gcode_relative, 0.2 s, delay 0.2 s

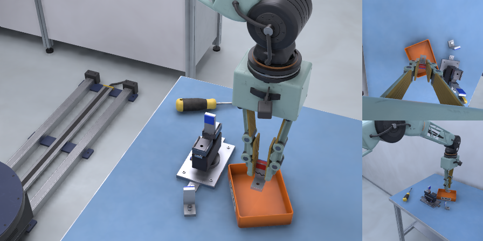R 1094 -65 103, 0 0 -100, -100 0 0, 22. Camera 1259 -827 881, -31 69 -65, 92 40 -1

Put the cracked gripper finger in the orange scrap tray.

G91 G1 X0.0 Y0.0 Z-19.8 A0.0 B0.0 C0.0 S0.0
